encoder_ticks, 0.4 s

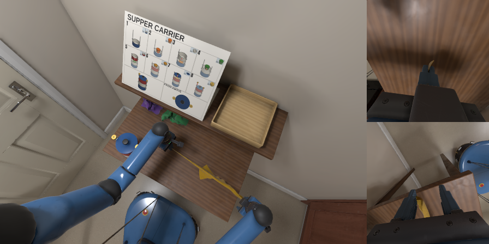R joints 23 -3 100 5 -90 -97, 419 -340 65, 14 4 -99, -95 27 -12, 49. L joints -7 11 83 10 -94 90, 501 123 70, -1 -17 -99, 99 -14 2, 2. Torso joints 786. Base. Camera 293 -51 1037, 36 17 -92, 47 -88 2
2315,2012,3183,2108,1021,940,49,1964,2175,2997,2157,984,3069,2,786,0,0,2048

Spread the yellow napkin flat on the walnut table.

2328,2017,3181,2088,1026,953,50,1971,2175,3000,2136,981,3066,0,786,0,0,2048
